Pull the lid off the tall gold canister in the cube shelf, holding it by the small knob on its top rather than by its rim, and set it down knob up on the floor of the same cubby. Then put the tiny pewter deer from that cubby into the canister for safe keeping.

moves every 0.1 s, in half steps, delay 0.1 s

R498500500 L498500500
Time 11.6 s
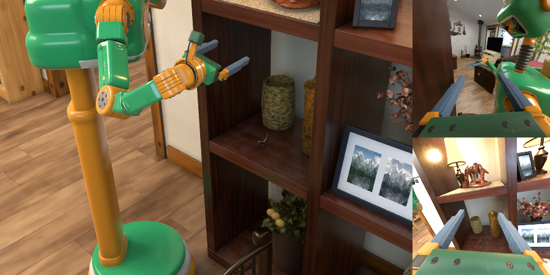C531 R510614536556507582578528444080e441633514 L468579637517508402403482482080e449624694

R498502500 L498502500
R498508500e500508500 L498508500e500510500
R498518500e500518500 L496518500e500518500
R498526500e500528500 L496526502e500526502
R498532500e500536500 L498534502e500534502
R498540502e500542500 L498542500e500542500
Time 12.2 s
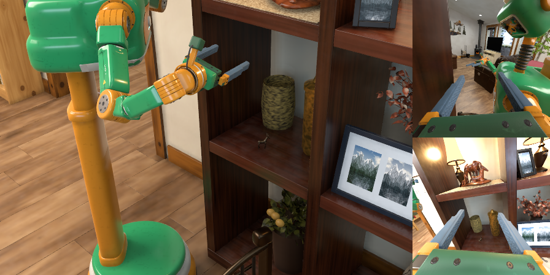C531 R510618536556507582578528444080e441636514 L468582637517508402403482482080e449627694

R498548502e498546502 L498550500e500548496
R498552500e498546504 L498552500e500552494
R498546500e498542502 L498546500e500546496
R498540500e500540500 L498540500e500540500
R496540500e500540500 L496540500e500538502
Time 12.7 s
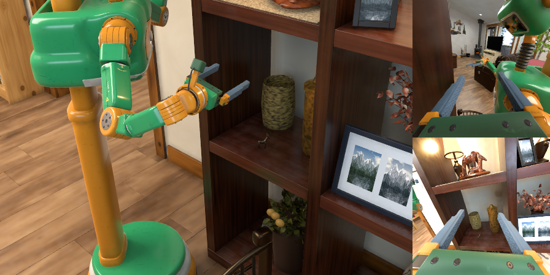C531 R510631536557507582578528444080e441648515 L468595637517507402403482482080e449640693

R496542500e500542500 L496542500e500542500
R498538500e500540498 L498540500e500540502
R498538500e500540498 L498540500e500540502
R498542500e500542500 L498542500e500542500
R498542500e500542500 L498540502e500540500
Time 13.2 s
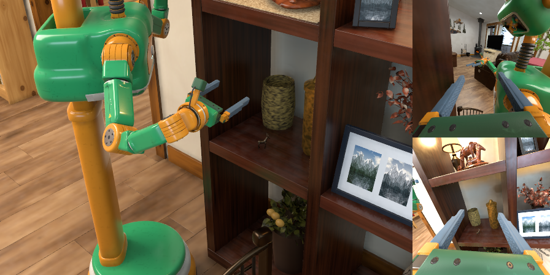C531 R510642536556507582578528444080e441660515 L468607637517508402403482482080e449651694

R498542500e500542500 L498542502e500542500
R498542502e500542500 L496544500e500544498
R498542502e500542500 L496542500e500542500
R498542500e500542500 L498542500e500540500
R498540500e500540500 L498540500e500540502
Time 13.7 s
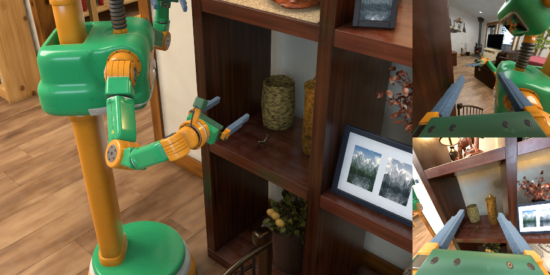C531 R510654536556507582578528444080e441671515 L468618637517508402403482482080e449663693

R498538500e500540500 L498540500e500540500
R498540500e500540500 L498542500e500542500
R498540500e500540500 L498542500e500542500
R498540500e500540500 L498540500e500538502
R498538500e500540500 L498538500e500538502
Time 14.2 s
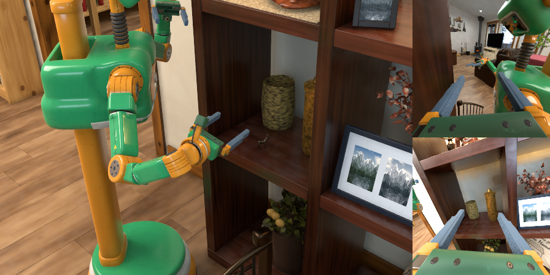C531 R510665536556507582578528444080e441682515 L468630637517508402403482482080e449675693

R498538500e500540500 L498538500e500538502
R498540500e500540500 L498540502e500540500
R498540500e500540500 L498540502e500540500
R500540500e500540500 L498540500e500540500
R500538500e500540498 L498538500e500538502
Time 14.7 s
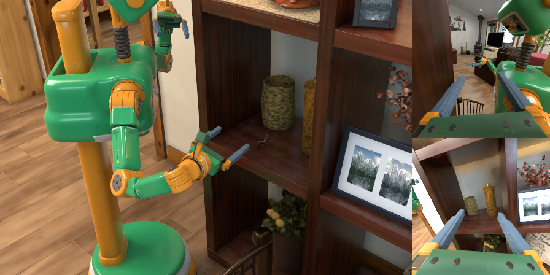C531 R510676536556507582578528444080e441693515 L468640637517508402403482482080e449685693

R498530500e502538496 L498532500e500532506
R498520502e502530498 L498522500e498522506
R498512502e500516500 L498514500e498514502
R498506500
hold
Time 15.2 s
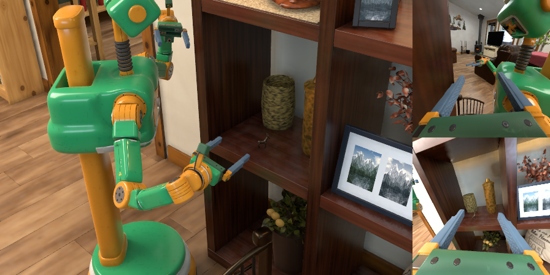C531 R510683536556507582578528444080e441702514 L468648637517508402403482482080e449693695

hold
hold
R513494521498502498500
R532488545498504494500
R545484562498506492500 L498500502
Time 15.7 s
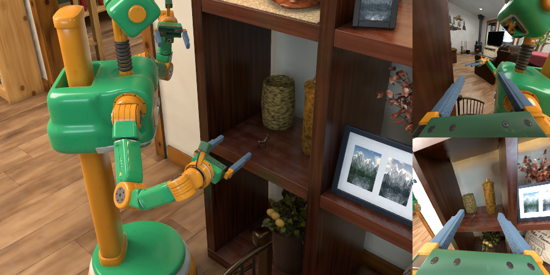C531 R512682539557507582578527443080e441702515 L468648637517508402403482482080e449693694

R555480571496508492500
R560476577496508490500
R560476579496508490500
R560474581496508490500
R560474581497508488500e555498519
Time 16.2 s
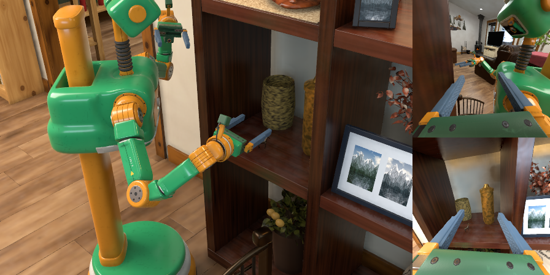C531 R529677560563507578576519437080e450703517 L468648637517508402403482482080e449693694

R562476579497510488500e561498527
R562476579498510490500e564494535
R562474577498510490500e566492543
R560476575496508490500
R562478573496508490500
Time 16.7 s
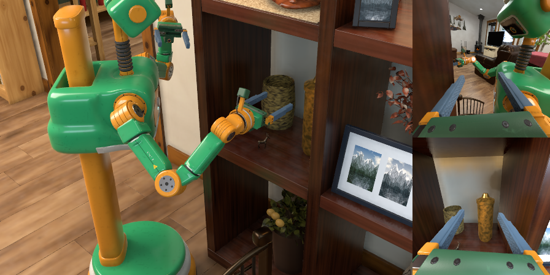C531 R547671582569505573572510431080e467701525 L468648637517508402403482482080e449693695

R565478567496508490500
R567484559496508490500
R566488549498508492500
R558492537498506492500
R543496524498506494500
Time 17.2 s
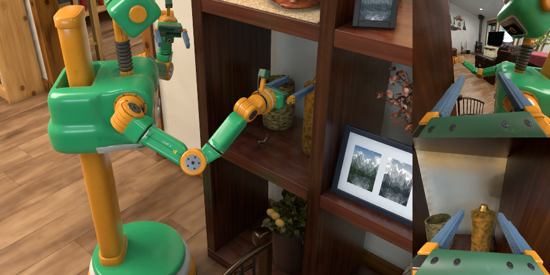C531 R565667599573503569569502427080e482694540 L468648638517508402403482482080e449693695

R523498511
hold
hold
hold
R500500498
R508502506500500500497
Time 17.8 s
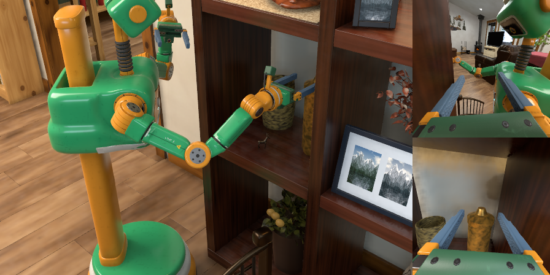C531 R570667602574502567567500426080e485692545 L468648638517508402403482482080e449693695

R523506517
R533510526502500500493
R542512532
R544510534500502500490
R539506530
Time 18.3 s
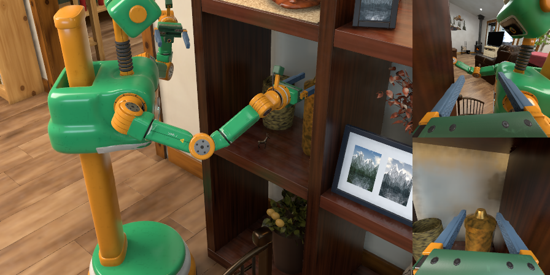C531 R577669608574502568568500426072e488687551 L468648638517508402403482482080e449693695

R531504523500502498494
R523502515
R512500509500502500500
R504500504
hold
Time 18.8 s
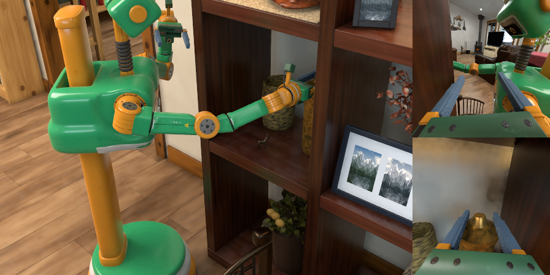C531 R584670614574501568568500426056e491677561 L468648638517508402403482482080e449693695

hold
R496498498500500500460
R496498498500500500460
R496500498500500500460
R496500498500500500490
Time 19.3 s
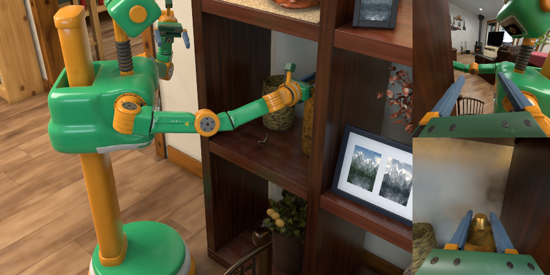C531 R585670614574502567567500426038e491676562 L468648638517508402403482482080e449693695

R498500498500500500490
R498500496500500500490
hold
hold
hold
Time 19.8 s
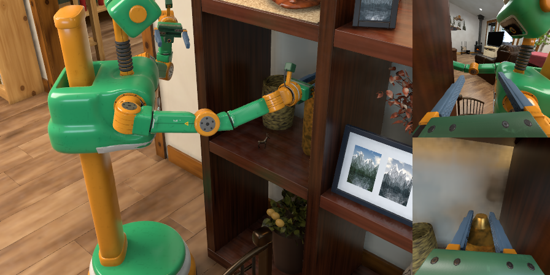C531 R585670614574502567567500426037e491676562 L468648638517508402403482482080e449693695

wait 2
R498498498
hold
R496494498
R496492498
R496492498
R496492498
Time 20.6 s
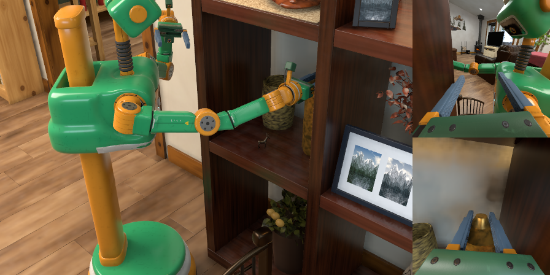C531 R585670614574502567567500426037e491675562 L468648638517508402403482482080e449693695

R496490498
R496492496
R496494496
hold
hold
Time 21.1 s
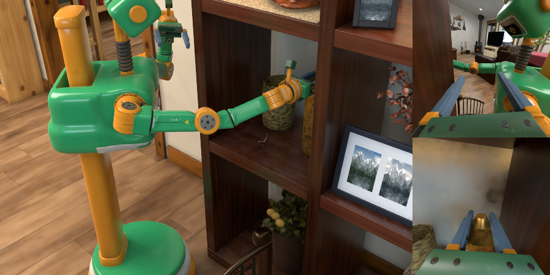C531 R585668614574502567567500426037e492675562 L468648638517508402403482482080e449693695

R496498498
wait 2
R496494498
R496490498
R496486498
R494482498
R490480496
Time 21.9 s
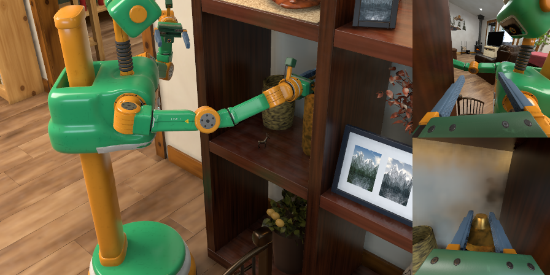C531 R585666614574502567567500426037e492673562 L468648638517508402403482482080e449693695

R482478493500496500500
R465486488502490500500
R449496482502484500500
R431502475500478500500
R419504472500474500500
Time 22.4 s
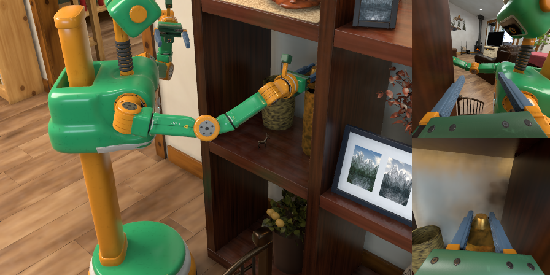C531 R579662612570502571571501430037e491679555 L468648638517508402403482482080e449693695

R406506470500472500500
R406514468498470500500e472542453
R429544475498476500500
R457574486498484500500
R482592495
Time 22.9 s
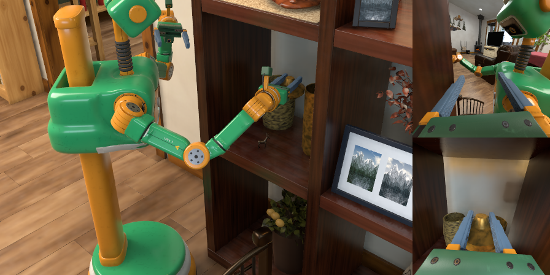C531 R558667604553502585585500447037e484692541 L468648637517508402403482482080e449693694

R494600498498496502500
R498602498496498502500
R500600498
R500598498496500502500
R500596498
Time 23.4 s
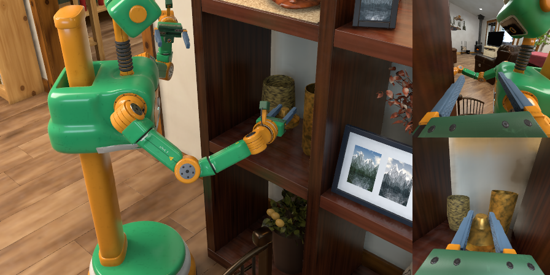C531 R555694603550503587587500450037e477703543 L468648638517508402403482482080e449693695

R500590498496500502500
R500582496
R502568496496502502500
R502556498
R500544498
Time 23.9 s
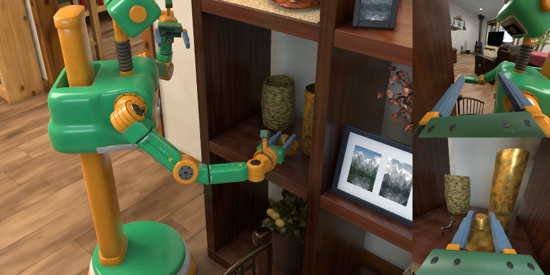C531 R555717603550506587587500450037e475706548 L468648638517508402403482482080e449693695

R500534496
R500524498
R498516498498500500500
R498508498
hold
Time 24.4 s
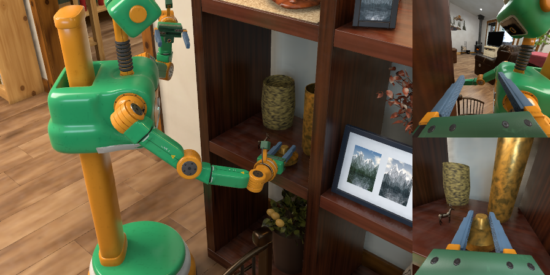C531 R555726603550506587587500450037e478703551 L468648638517508402403482482080e449693694

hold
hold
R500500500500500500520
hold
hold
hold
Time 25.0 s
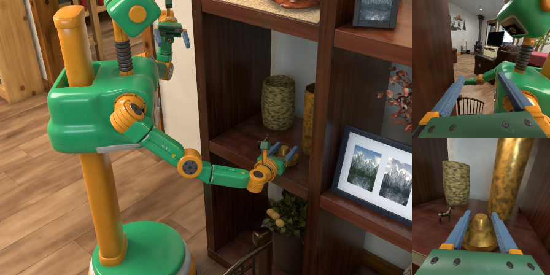C531 R555726603550507586587500450056e479703551 L468648638517508402403482482080e449693694

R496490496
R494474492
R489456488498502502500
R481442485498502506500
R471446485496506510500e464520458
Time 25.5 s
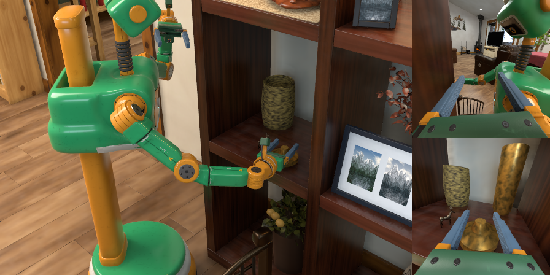C531 R555721602550508586586500449057e475706547 L468648638517508402403482482080e449693694

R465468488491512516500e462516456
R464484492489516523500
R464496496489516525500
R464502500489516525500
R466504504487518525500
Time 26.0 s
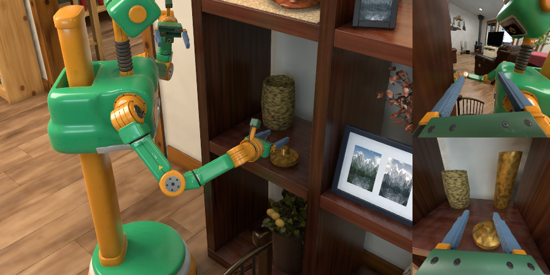C531 R547714598557526578579509439057e466709535 L468648638517508402403482482080e449693695

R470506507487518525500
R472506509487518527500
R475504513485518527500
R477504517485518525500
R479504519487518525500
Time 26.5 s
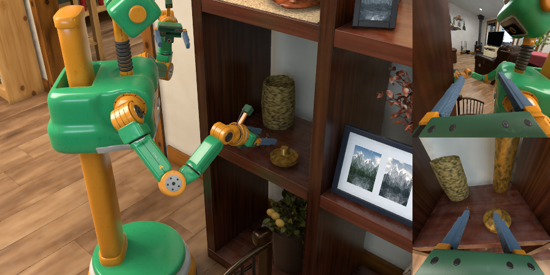C531 R539715601561550562563517424057e467709536 L468648637517508402403482482080e449693695

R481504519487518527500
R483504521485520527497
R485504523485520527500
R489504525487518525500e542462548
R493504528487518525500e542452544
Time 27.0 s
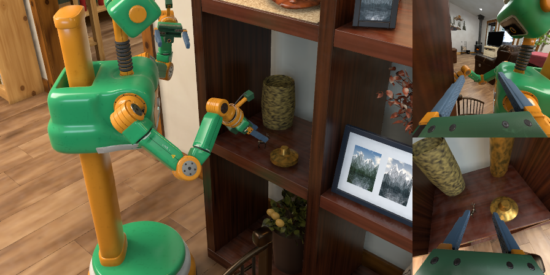C531 R534716607555572543543519412054e477704549 L468648638517508402403482482080e449693695

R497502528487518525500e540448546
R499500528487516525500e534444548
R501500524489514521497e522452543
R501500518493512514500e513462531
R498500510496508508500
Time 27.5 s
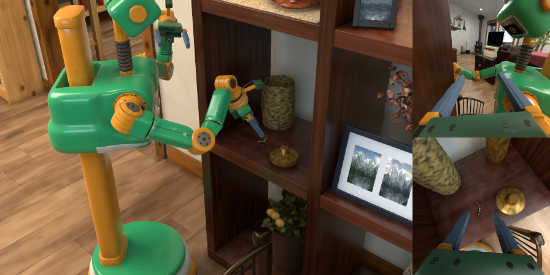C531 R534717615542587524525515404054e487690562 L468648638517508402403482482080e449693694

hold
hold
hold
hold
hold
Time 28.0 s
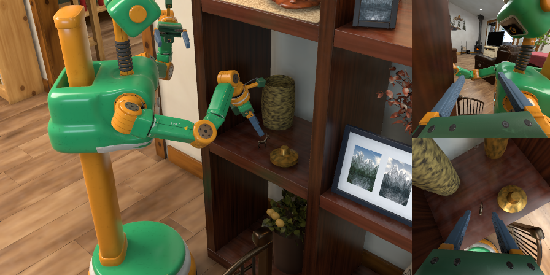C531 R534717617540589521521514403051e488687565 L468648638517508402403482482080e449693695

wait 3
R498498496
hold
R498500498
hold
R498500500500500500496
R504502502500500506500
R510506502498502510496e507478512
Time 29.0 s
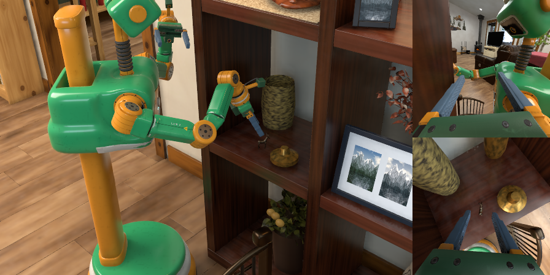C531 R533717616540589521521514403047e488688565 L468648638517508402403482482080e449693695

R514508503497502514500e509464516
R518508505497502516495
R518510505499502516500
R516512505499504512496
R514518503498504508500
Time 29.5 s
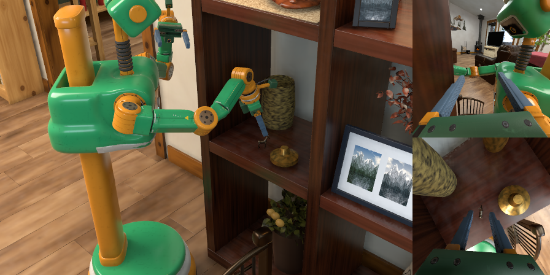C531 R538720618527595518518514403038e489679571 L468648638517508402403482482080e449693694

R512522503500502506500
R510520504
R504514502
R502508500
hold
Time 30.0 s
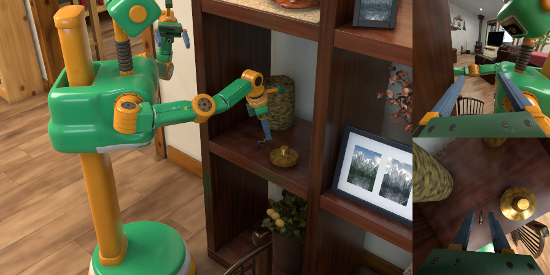C531 R540725619521596517515514402034e488674577 L468648638517508402403482482080e449693695

hold
hold
R496498500500500500494
hold
R496500500500500500494
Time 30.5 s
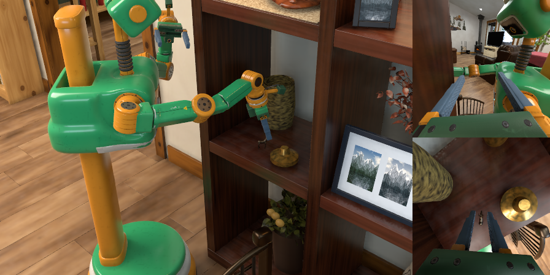C531 R541725620522596517515514402028e488673578 L468648638517508402403482482080e449693695

hold
R498498498500500500494
hold
R498500496500500500494
hold
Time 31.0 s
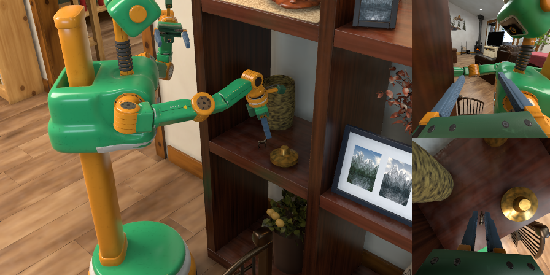C531 R541725620522596517515514402012e487673578 L468648638517508402403482482080e449693695

R496500498500500500496
hold
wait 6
R496500496
hold
hold
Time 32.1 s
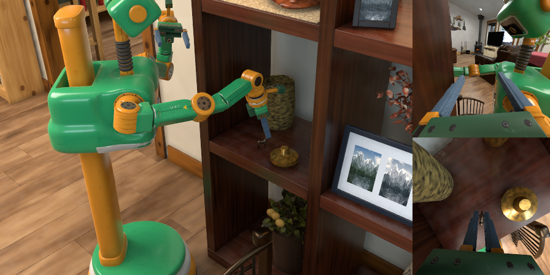C531 R540725620522596517515514402012e488673578 L468648638517508402403482482080e449693695

hold
R498488498500498496500
R498472498500496492500e507500480
R500456498501494488500e513492473
R504446498501492484500e509492474
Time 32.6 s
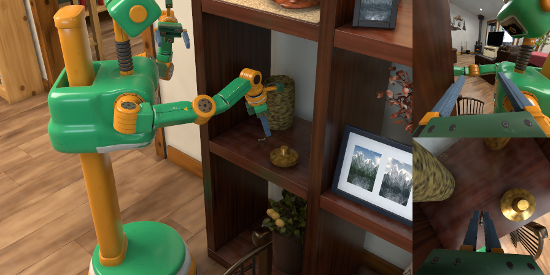C531 R541722620524595517517513402012e488674576 L468648638517508402403482482080e449693695

R510448496503490480500
R518454493505488478500
R522458493505486474500
R524460493507486472500
R526462493507486472500
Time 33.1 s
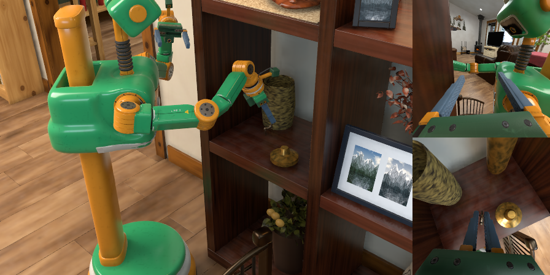C531 R545709619541588523529512405012e491674567 L468648638517508402403482482080e449693694

R526462491507486472500
R526462491507486470500
R526462493507486470500
R526460493509486472500
R528456493509486472500
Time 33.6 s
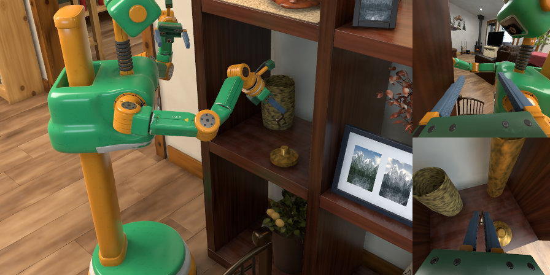C531 R553699617560572535544508410012e491676557 L468648638517508402403482482080e449693694

R528456493509486472500
R528456493511488471500
R528456495513490473500
R530454495513490473500
R532452494515490475500
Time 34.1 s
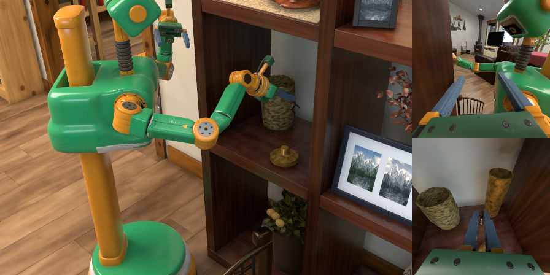C531 R561687615571551549556503417012e491678550 L468648638517508402403482482080e449693694

R532450492515490475500
R532450492515492475500
R532450492517492477500
R532448494517492479500
R532450494517494479500
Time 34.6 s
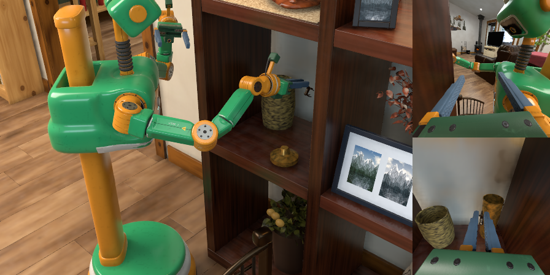C531 R571674614574527561563501423012e490678548 L468648638517508402403482482080e449693694

R526458493515496481500
R520466493511496485500
R510480496506498492500
hold
R498498498
